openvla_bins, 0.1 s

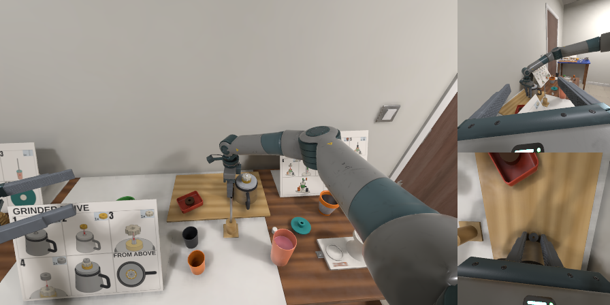R 7 181 922, 0 81 59, 9 -59 80, 38. L -354 85 433, 82 -26 51, 57 43 -70, 128. Base. Camera 727, 0 -80 -59

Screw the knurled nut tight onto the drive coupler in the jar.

128 129 129 128 128 128 75 128 128 128 128 128 128 255 128 128 128
